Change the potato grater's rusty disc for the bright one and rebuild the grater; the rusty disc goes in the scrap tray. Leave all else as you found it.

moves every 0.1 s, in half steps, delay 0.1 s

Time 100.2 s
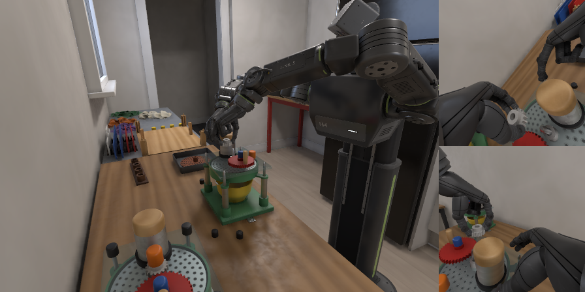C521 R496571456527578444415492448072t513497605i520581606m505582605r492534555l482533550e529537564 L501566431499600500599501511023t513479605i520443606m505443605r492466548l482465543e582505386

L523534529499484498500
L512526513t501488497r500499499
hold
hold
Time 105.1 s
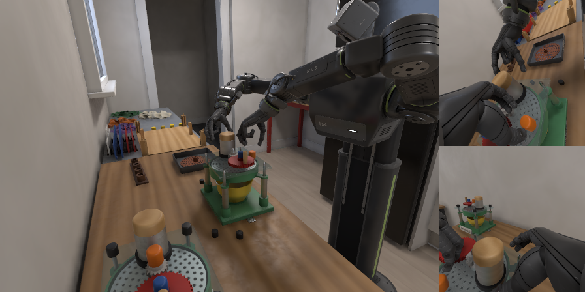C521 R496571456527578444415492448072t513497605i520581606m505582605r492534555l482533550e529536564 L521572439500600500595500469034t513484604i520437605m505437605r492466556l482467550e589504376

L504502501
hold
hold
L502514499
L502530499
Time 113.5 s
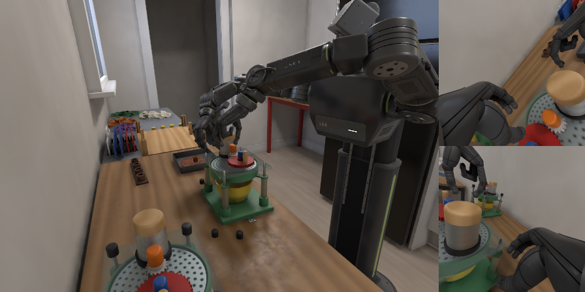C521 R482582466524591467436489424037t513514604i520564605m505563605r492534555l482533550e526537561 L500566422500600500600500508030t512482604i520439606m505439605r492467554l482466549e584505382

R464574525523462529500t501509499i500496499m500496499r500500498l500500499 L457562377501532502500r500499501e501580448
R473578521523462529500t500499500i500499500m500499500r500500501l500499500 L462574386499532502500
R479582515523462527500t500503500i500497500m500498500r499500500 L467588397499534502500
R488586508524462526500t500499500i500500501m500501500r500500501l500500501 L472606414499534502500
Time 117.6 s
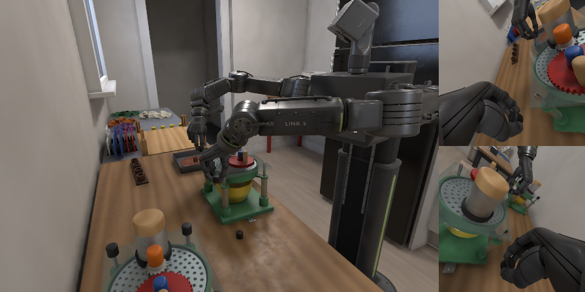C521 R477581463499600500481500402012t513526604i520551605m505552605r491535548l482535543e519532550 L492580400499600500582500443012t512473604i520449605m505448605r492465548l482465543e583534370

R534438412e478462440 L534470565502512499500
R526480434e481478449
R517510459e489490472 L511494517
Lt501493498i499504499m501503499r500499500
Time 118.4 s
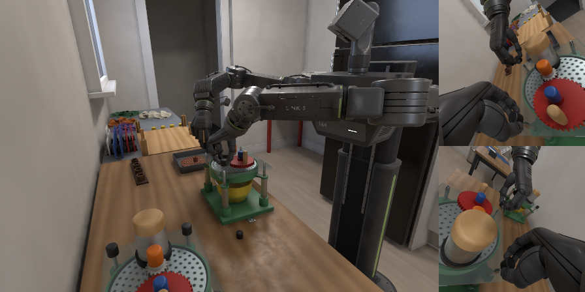C521 R482574448499600501481500402012t513527604i520551605m505552605r492536547l482535543e515526539 L497575411500600500578501437013t512474604i520449606m506448605r492464547l482465543e584529369

R502500499498500501500
R501500504492500500500 L503500497
R500500506485500500500 L505500496
R500500506485500500500 L505504496
L504508499
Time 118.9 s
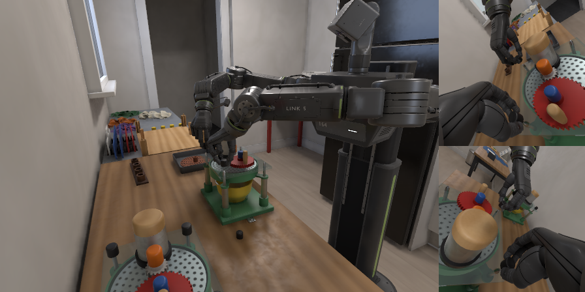C521 R482575449499600497481497402012t513527604i520551605m505552605r492536547l482535543e515527541 L497575410500600500578501437013t512474604i520449606m506448605r492464547l482465543e584529369

R502504501 L504510499
R504508499 L504512499
R504512499 L504512499
R504512499 L504512499
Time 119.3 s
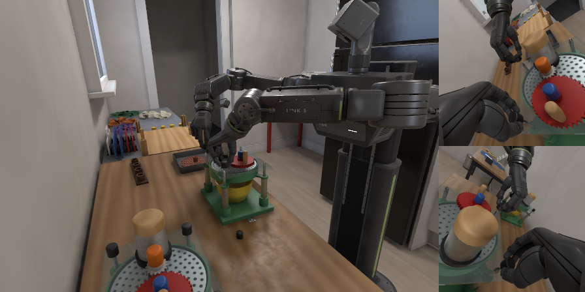C521 R481575449499600493481493402012t513527604i520551605m505552605r492536547l482535543e516529543 L497576410500600500578501437013t512474604i520449606m506448605r492464547l482465543e584530369

R502514501 L502512499
R502514501 L502512499
R502514501 L502512499
R504514499 L504512501
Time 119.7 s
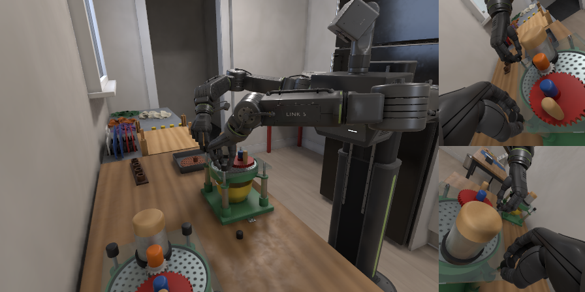C521 R481578449499600493481493402012t513527604i520551605m505552605r492536547l482535543e515530543 L497579410500600500578501437013t512474604i520449606m506448605r492464547l482465543e584532369

R504514499 L504512501
R504512499t501507498i499496498m500497498 L504510499t501495499i500504499
R504510499t500502500i500499500m500499500 L504508499t500498500i500501500m500501500
Rt500499500i500501500m500501500 L504506499t500501500i500499500m500499500
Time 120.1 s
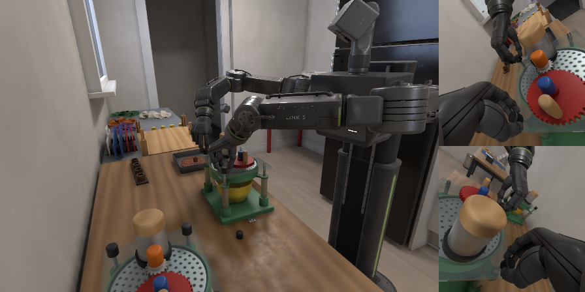C521 R481580449499600493481493402013t513526604i520551605m505552605r492536547l482535543e515531543 L497581410500600500578501437013t513474604i520449606m506448605r492464547l482465543e584533369

Rt500499500i500501500m500501500 Lt500501500
Rt500498500i500502500m500502500 Lt500502500i499498500m500498500
Rt500498500i500502500m500503500 Lt500503500i500497500m500497500
R502500499t500496500i500506500m500505500r500499501l500499501 Lt500505500i500493500m500494500r500501501l500500501
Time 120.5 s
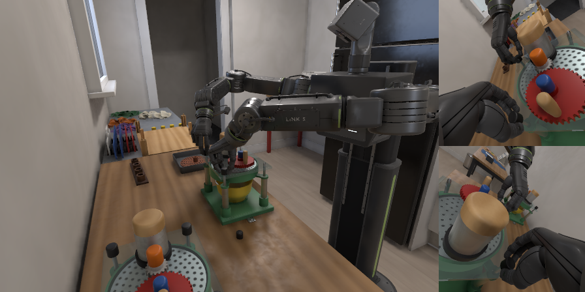C521 R481581449499600493481493402016t513524604i520553605m505554605r492536547l482535543e515531543 L497581410500600500578501437016t512476604i520447606m506446605r492464547l482465543e584533369

Rr500499504l501498502 Lr500500503l501502502
Rt500497500r500499503l500499504 Li500497500r500502505l500501504
Rr500499505l500499503 Lr500501503l500501503
R504492501 L504492499r500502503
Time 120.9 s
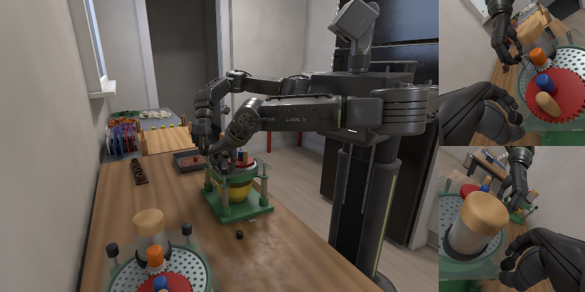C521 R481581449499600493481493402025t513521604i520558605m505559605r492534550l482533545e515531543 L497582410500600500578501437027t512480604i520441606m506441605r492465550l482467545e584533369

R504480501r500500504l500500501 L504480499r500501503l500500501
R504470499t500504500i499494500m500496500l501500503 L504470499t500495500i500507500m500505500r500500503l501500503
R504466499 L502466501
R504472499i500494500m500496501 L504472501t500495500m500505500r500500501
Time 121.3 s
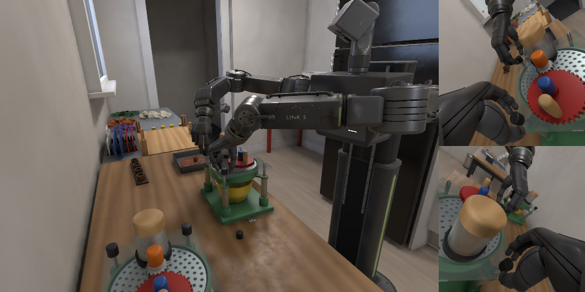C521 R481579449499600493481493402025t513521604i520558606m505558605r492534555l482533548e515530543 L497579410500600500578501437025t512480604i520442606m506442605r492466554l482467548e584532369

Rt500503501m500496501l500500501 L504484501t500498500m500502500l500500501
R502494499i500494500m500495500 L504494499t501496499i499504499m500502499
Rt500504500i500494500m500494499 L504500499t500499500i500504500m500502500
R502502499t500506500i500494500m500494500 L504504499t500496500i500506500m500505500
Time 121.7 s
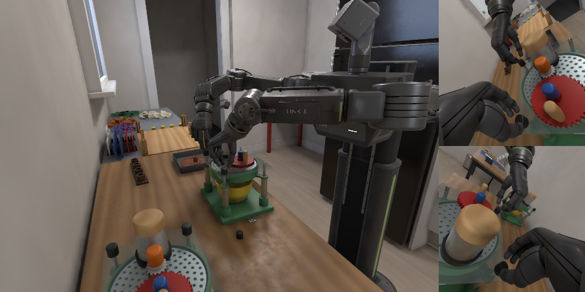C521 R482576449499600493481493402014t513525605i520551606m505552606r492534555l482533550e516530543 L497576410500600500578501437014t513475604i520448606m506446605r492466555l482467550e584531369

R504504499t500506500i500494500m500495500 L504506499i500505500
R502508499t500505500i500495500m500495500 L502508499t500496500i500506499m500505500
R499514498t500506499m500495499 L499514498t500496500i500505499m500505500
R497520497t500506500m500496500 L498518499t500496500i500503500m500505500
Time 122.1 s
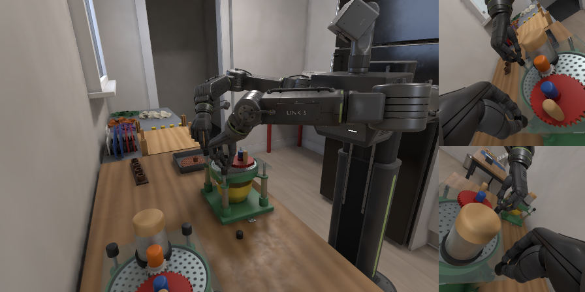C521 R481577449499600493481493402001t513531605i520544606m505545606r492534555l482533550e515530543 L497577410500600500578501437005t513471604i520455605m506451605r492466555l482467550e584531369

R495524497t500504499i499496499m500499499 L497526497t500496500m500505500
R494530495t501507497i498495498m500498498r500500498l500500498 L496532495t500499500i500499501m500500501e492512507
R490534495 L493538492t500495498i500500499m500500499l500500499
R490536495r500500497 L491540492t501492497i500501499m499501499r500500498l500500498
